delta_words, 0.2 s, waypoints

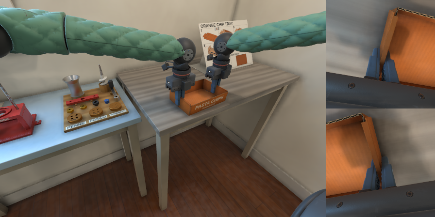R 247 357 629, 0 100 0, 86 0 51, 6. L 68 355 525, 0 100 0, 86 0 52, 6. Base. Camera 382, 0 60 80, 100 0 0

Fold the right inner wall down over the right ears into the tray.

R down 10 tipaway 0 close 1 L right 1 down 12 near 1 tipaway 0 close 1 B500500501
